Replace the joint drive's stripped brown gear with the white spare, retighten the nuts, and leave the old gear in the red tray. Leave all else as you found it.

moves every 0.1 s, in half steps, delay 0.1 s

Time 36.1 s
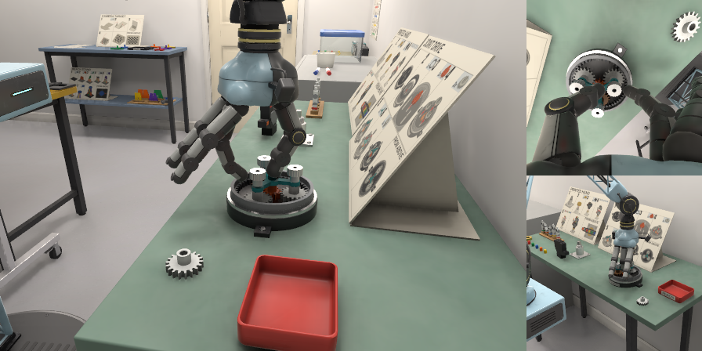C524 R498556386500600500405500469031t500472675i530624657m500526678r470625657e429410440

Rt500501500m500499500
Rt500504500m500496500
R502502501500498500500
R501502503500494500500t500504500m500496500
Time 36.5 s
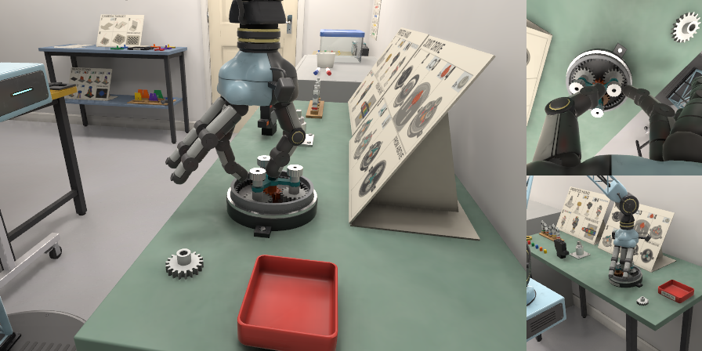C524 R498556386500600500405500468026t500474675i530624657m500524678r470625657e429409440

R501502503500488500500t500504500m500496500
R499502502500462500500t500510497i500498502m500484494r500498501
R499502502500434500500t500524489i500495504m500463481r500495504
R502500501500420500500t500536481i500493506m500448466r500492507
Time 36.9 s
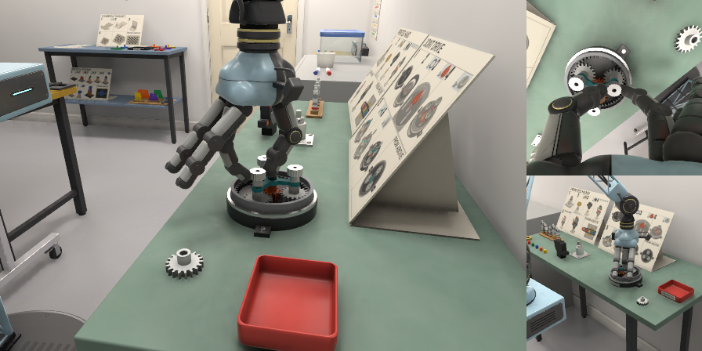C524 R498556386500600500413500450020t500477675i530624658m500521677r470622659e429408438

R501500503500418500500t500532483i500492506m500452470r500493506
R503498502500418500500i500492506m500453472r500494504
R503498502502418501500t500530485i500492506m500454473r500494504
R503498502503418499500t500529486i500492505r500495503
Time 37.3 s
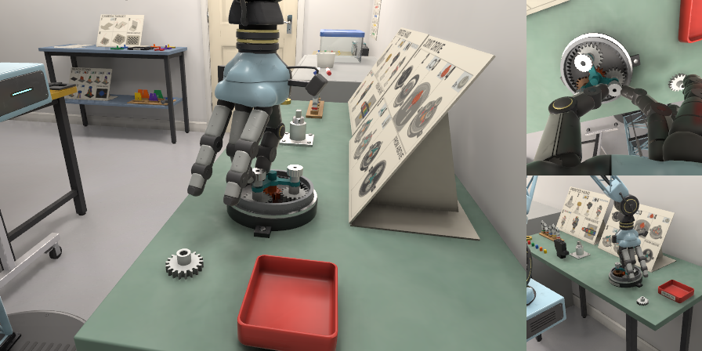C524 R497556386500600499464499407018t500479674i530613666m500520677r470611668e428403427

R505498503501418498500i500492505m500455474r500493504
R505498503501418498500i500492505r500493504
R504498505502418501500t500528486i500492505r500493504
R504498505502418501500i500492504r500493504e500488444
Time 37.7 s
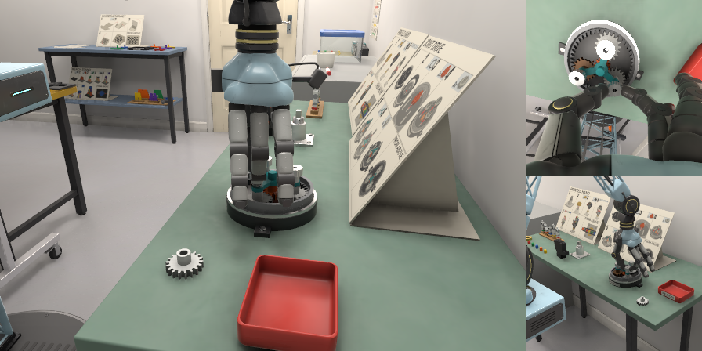C524 R497556386500600499524499403018t500479674i530604672m500520677r470604672e427401418

R506498506503418499500i500491504
R505498507503420499500
R505498507503420499500
R504498509503418499500
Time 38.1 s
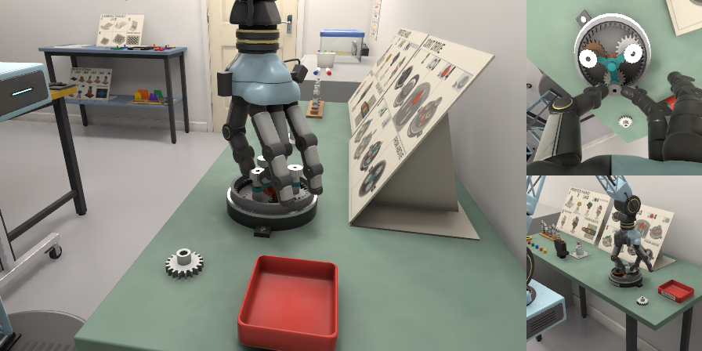C524 R497556385500600500575500434018t500479674i530596675m500520677r470599675e427399410

R504498509502418501500
R502498508502418501500
R502498508502418501500
R502498508502418501500
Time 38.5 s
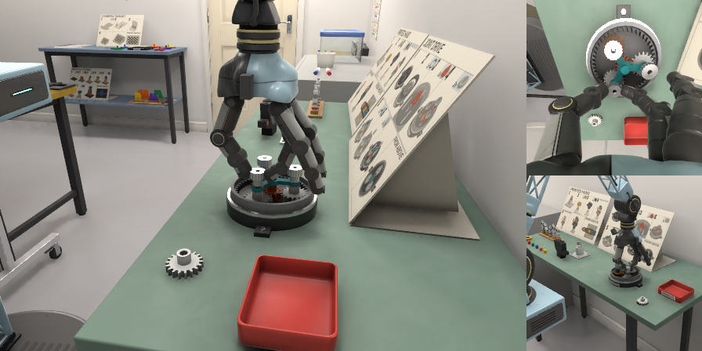C524 R498556385500600500599500489018t500479674i530595675m500520677r470599675e427398402

R502498508502418501500
R501498510502418501500
R501498510500418500500i500499501m500456475r500499500
R499498509500418500500
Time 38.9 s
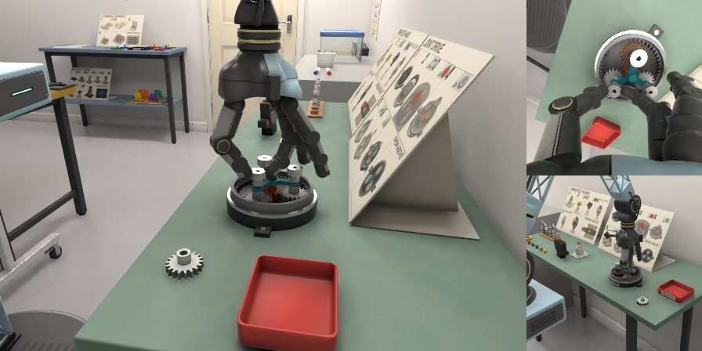C524 R498556385500600500591500541018t500478675i530595676m500519677r470599675e427397396

R499498509502418501500t500528486m500458476r500499500
R499498509502418501500t500528487m500458477r500497501e494498450
R499498509502418501500
R499498509500418500500m500459477
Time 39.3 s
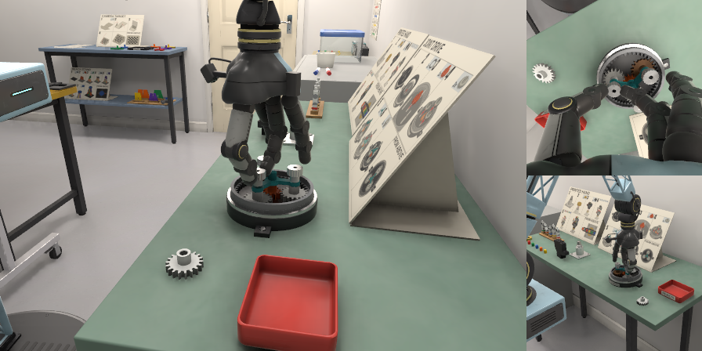C524 R498556386500600500545500589018t500477675i530594676m500519677r470596676e426397388

R499498506500418500500t500528487m500460478
R499498506500418500500t500527488m500462480
R499498506500418500500t500526488m500463480
R499498506500418500500m500464481
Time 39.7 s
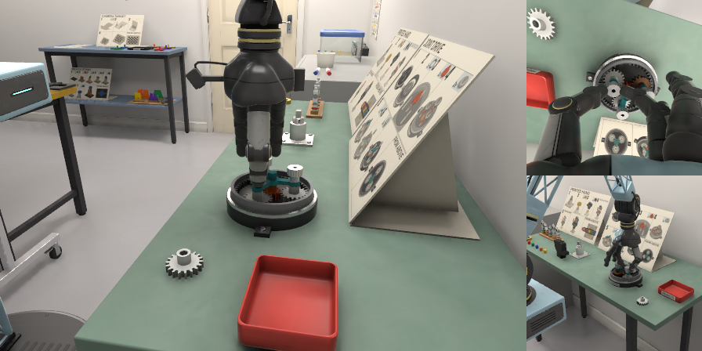C524 R498556386500600500486500599018t500477675i530594676m500519677r470595676e426398380

R500498507500418500500t500525489m500465482
R501498505500418500500m500466482
R501498505500418500500
R501496505500418500500
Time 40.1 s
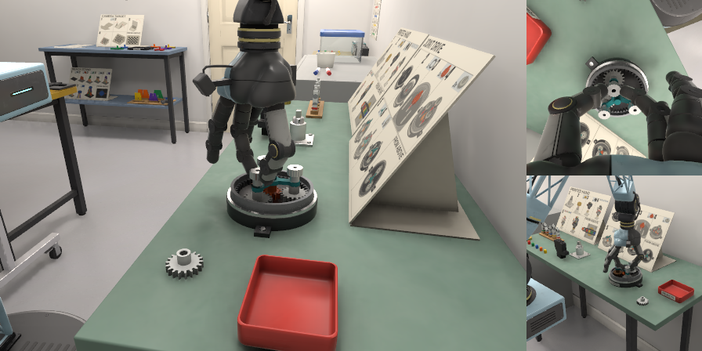C524 R498556386500600500432500573018t500477675i530594676m500519677r470595676e426399372

R501496505500424500500
R501498505500452500500
Rt500524490m500466483
hold
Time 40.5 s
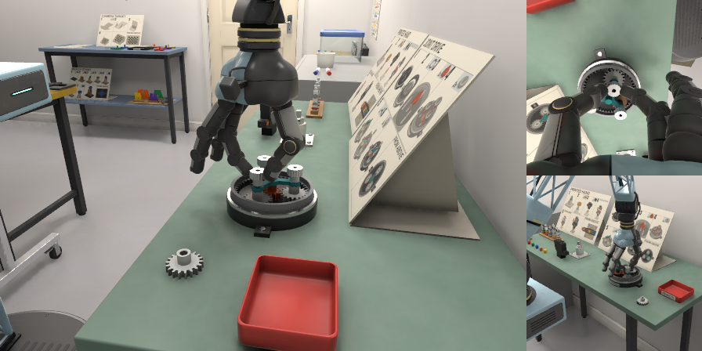C524 R497556386500600499410500543018t500477675i530594676m500519677r470595676e426401367

hold
Rt500512496m500482493
R501496505t500499500m500499500
R501496505500506500500m500500499
R502496504500514500500m500500499e488494493
R501498503500540500500t500500499m500500499
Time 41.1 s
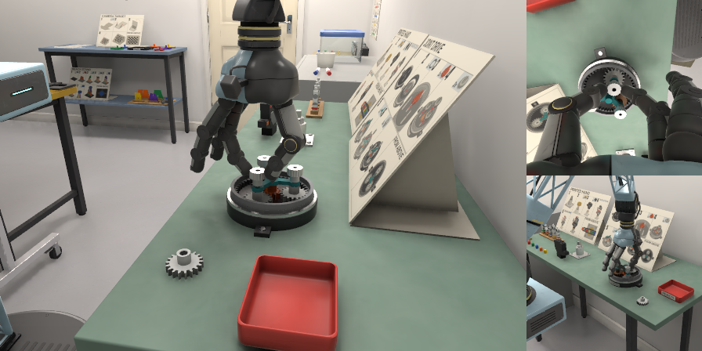C524 R498555386500600500411500546022t500476676i530594676m500522678r470595676e425400368

R499498502500566500500t500499500
R499500502500580500500t500496500m500502500
R498502503499582502500t500496500
R500504504499582502500
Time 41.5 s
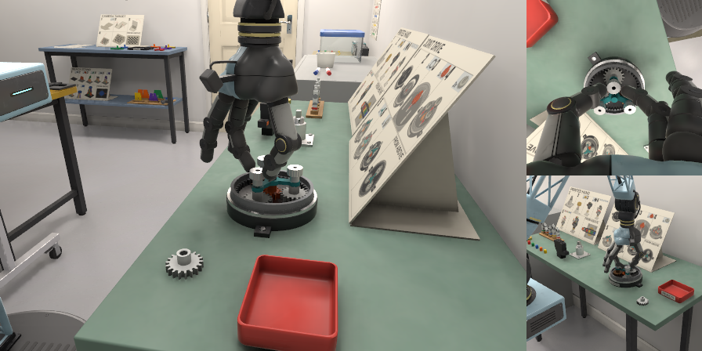C524 R498554386500600500442500582025t500474675i530594676m500522677r470595676e425398375

R501504503499582502500t500499500i500507497m500502500r500507497
R499502502500582500500i500511494r500511494
R499502502500582500500i500514493r500513493
R499502502499582502500i500516490m500502500r500516490
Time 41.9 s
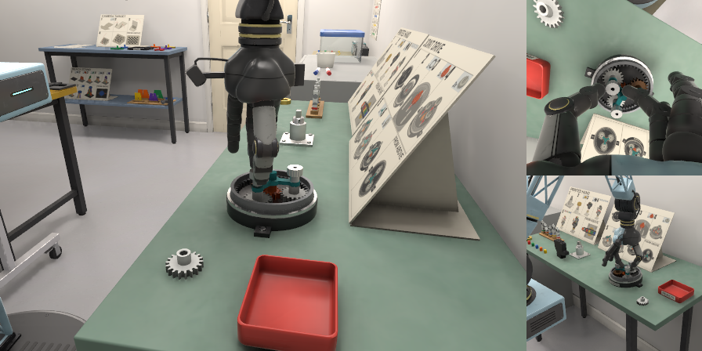C524 R498554386500600501500499600029t500472675i530602673m500525677r470602673e425397382

R501504503499580502500i500515490r500514491
R501504503497580501500t500499500i500513490r500513490
R499502502498582499500i500510492r500509493
R499502502500582500500r500506495
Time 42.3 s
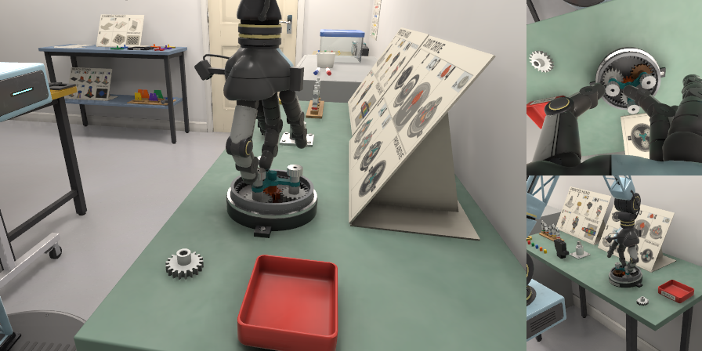C524 R498555386500600500557500582031t500472675i530619662m500526678r470619662e425397390

R499502502499580502500i500504497r500504497
R502502501499580502500r500502498
R501502503497582501500i500501499
R499502502498582499500
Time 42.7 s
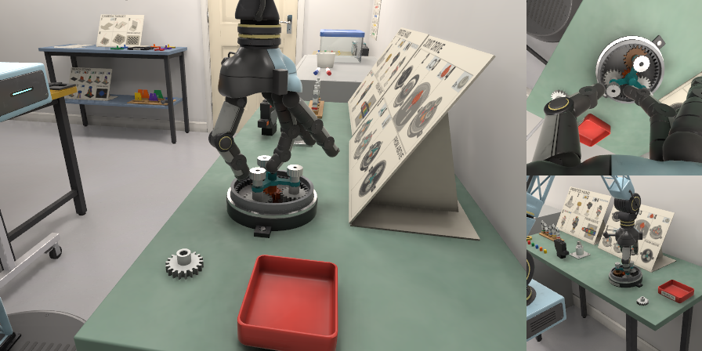C524 R498555386500600501594500535032t500471675i530625657m500526678r470624658e426397397

R499502502498580499500r500501499
R501502503500580500500i500503497
R501502503499582502500
R501502503499582502500e502504524
